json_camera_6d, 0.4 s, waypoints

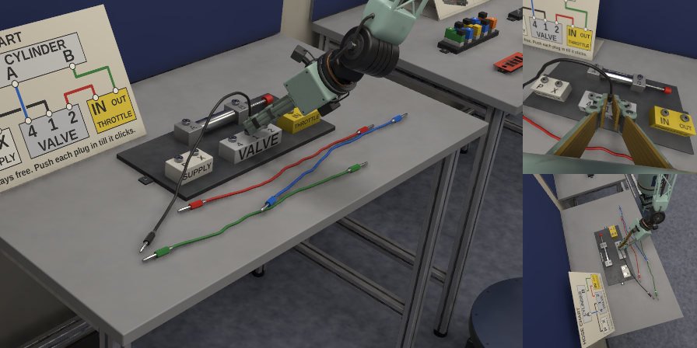R -9 -111 1887, -63 36 69, 57 -39 72, 12. Camera 977, 8 -85 -52
{"arm": {"position": [-0.009, -0.111, 1.887], "rotation": [-0.528, -0.848, -0.047, 0.567, -0.393, 0.724], "gripper": 0.012}}

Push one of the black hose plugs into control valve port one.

{"arm": {"position": [-0.008, -0.112, 1.886], "rotation": [-0.528, -0.848, -0.047, 0.567, -0.393, 0.724], "gripper": 0.030}}
